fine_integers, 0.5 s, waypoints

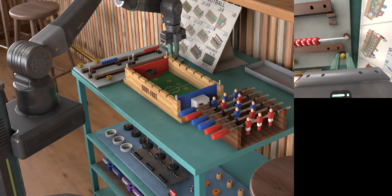R 788 -64 30, 0 0 -100, 94 -33 0, 19. Base. Camera -849 -1341 897, 66 59 -46, 64 -77 -7
78756,-6382,2999,25618,18140,51,1863,0,0,0

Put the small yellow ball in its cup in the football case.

77988,-7022,6999,25680,18142,64,1532,24,41,5
